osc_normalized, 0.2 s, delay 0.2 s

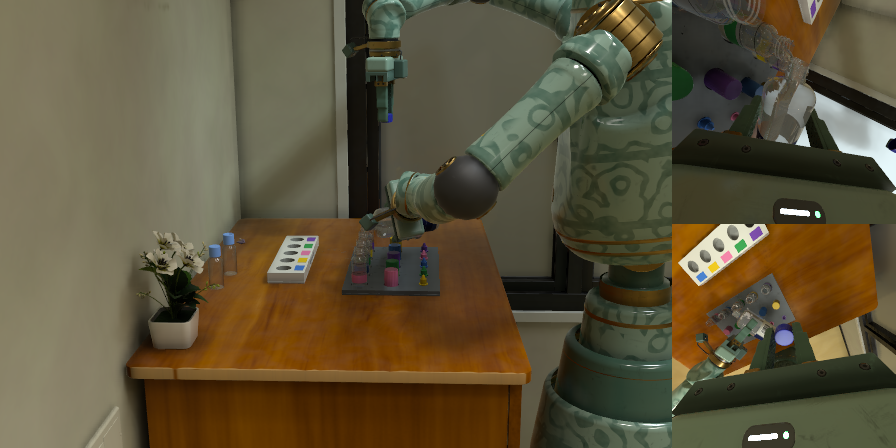R 501 -163 295, -1 0 -100, -10 -99 0, 24. L 461 -46 96, 37 -81 -46, 29 -37 88, 59. Base. Camera 143 1578 520, 25 -93 -25, -97 -26 -2

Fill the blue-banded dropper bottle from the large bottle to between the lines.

[0.000, 0.000, 0.000, 0.000, 0.000, 0.000, 0.74, -0.005, -0.001, -0.030, 0.056, -0.097, 0.000, 0.03, 0.000, 0.000, 0.000]
